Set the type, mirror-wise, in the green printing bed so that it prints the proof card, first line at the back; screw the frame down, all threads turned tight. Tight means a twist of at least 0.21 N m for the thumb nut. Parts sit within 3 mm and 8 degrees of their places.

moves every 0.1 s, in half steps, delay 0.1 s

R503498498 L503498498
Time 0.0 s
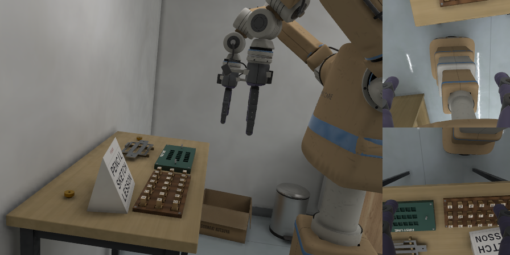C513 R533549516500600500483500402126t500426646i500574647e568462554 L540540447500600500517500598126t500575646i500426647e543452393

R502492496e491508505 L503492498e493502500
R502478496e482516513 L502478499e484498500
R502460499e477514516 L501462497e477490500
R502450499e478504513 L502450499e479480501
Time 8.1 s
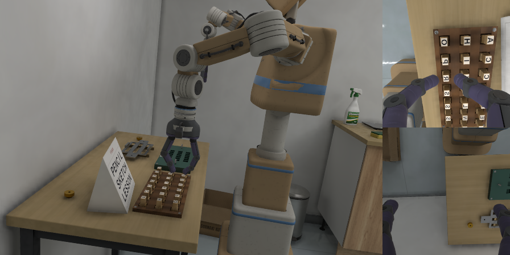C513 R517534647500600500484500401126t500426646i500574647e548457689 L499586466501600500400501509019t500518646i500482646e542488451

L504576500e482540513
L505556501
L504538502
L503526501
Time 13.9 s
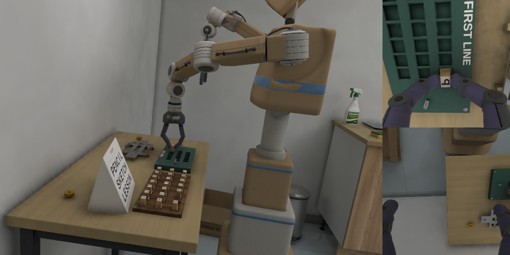C513 R517534647500600500484500401126t500426646i500574647e548457689 L490600581504600500400504509009t500512646i500487647e515504542

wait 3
Lt500498500i500504499
L502500496t500501500i500501500
Lt500502500i500498500
L505498497t500504500i500496500
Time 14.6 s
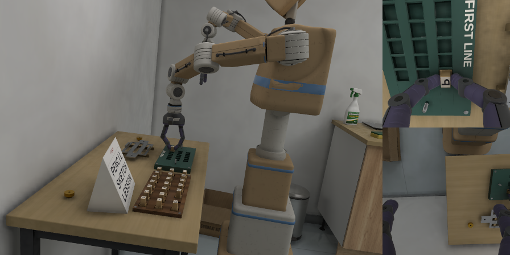C513 R517534647500600500484500401126t500426646i500574647e548457689 L490601581504600500400504509010t500513646i500486647e515505543

L505492497t500505500i500495500
L507486496
L505466492i500498500
L502448480
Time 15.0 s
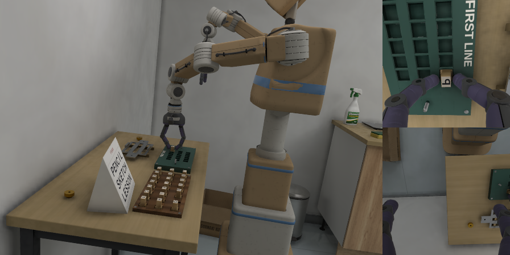C513 R517534647500600500484500401126t500426646i500574647e548457689 L490599581504600500400504509020t500518646i500482647e513503541

L495450438
L489468392500500500500e467468394
L486484364501500502500
L484492353499500503500
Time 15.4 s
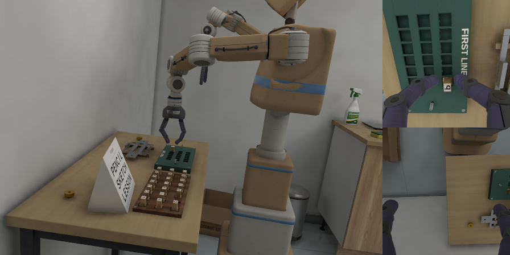C513 R517534647500600500484500401126t500426646i500574647e548457689 L488591567503600500400503509020t500519646i500481647e507496520

L486498352499500503500
L485498355
L485500355499500503500
L485504362
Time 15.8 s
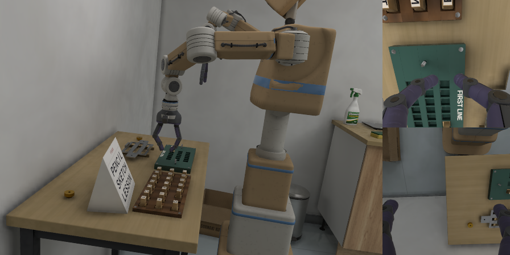C513 R517534647500600500484500401126t500426646i500574647e549457689 L484591537501600500400501509020t500519646i500481647e510494494

L490526394
L494546436
L500550472
L500538493499500503500
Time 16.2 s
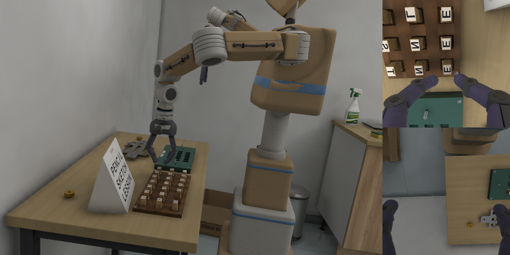C513 R517534647500600500484500401126t500426646i500574647e548457689 L482598517501600500400501509020t500519646i500481647e513498486

L501520502
hold
hold
hold
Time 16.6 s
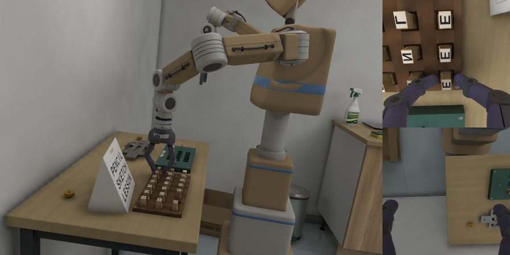C513 R517534647500600500484500401126t500426646i500574647e548457689 L482602517500600500400500509020t500519646i500481647e513500486

hold
L504496502
L503494505
L503494505
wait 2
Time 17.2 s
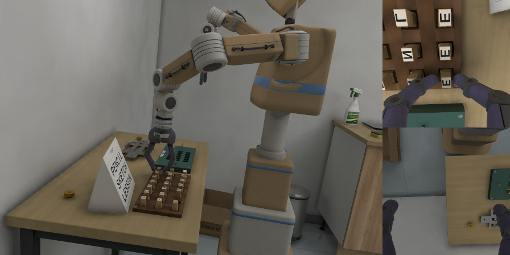C513 R517534647500600500484500401126t500426646i500574647e548457689 L482602518500600500400500509020t500519646i500481647e513500486

Lt500498500i500503500
L501498502t500494500i500506500
hold
Lt500494499i500507499
L503500501t500494499i500507499
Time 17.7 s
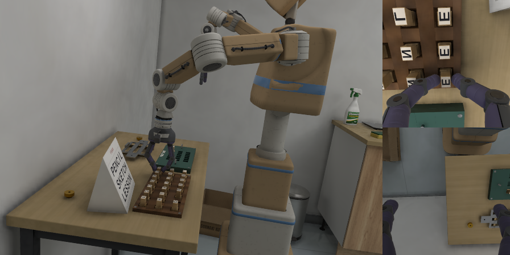C513 R517534647500600500484500401126t500426646i500574647e548457689 L482602518500600500400500509011t500514647i500486647e513500487

Lt500497499i500505498
L503496501t500496498i500506497
L503476501
L503452505
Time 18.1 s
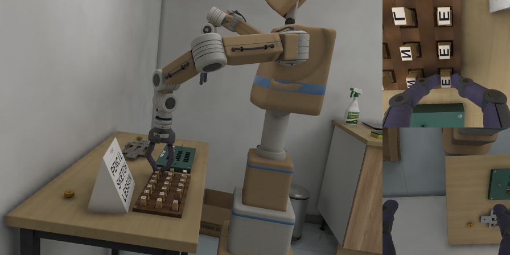C513 R517534647500600500484500401126t500426646i500574647e548457689 L482602518500600500400500509009t500513646i500487647e513499486

L507434531i500506498e492460510
L512432563
L515456596
L518482620
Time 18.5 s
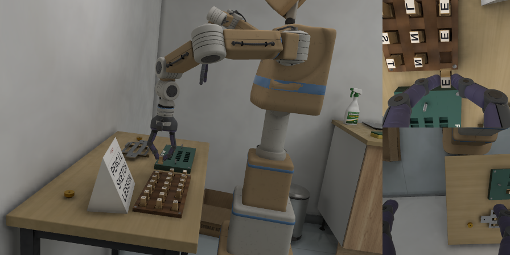C513 R517534647500600500484500401126t500426646i500574647e548457689 L483590527499600500400499509009t500513646i500487647e510493491

L519496629
L521498632
L521496632
L522500627
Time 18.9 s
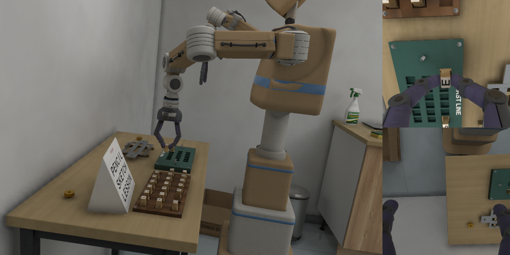C513 R517534647500600500484500401126t500426646i500574647e548457689 L486589553500600499400500509009t500513646i500487647e507495513

L520512614
L515528591
L509536553
L504536519
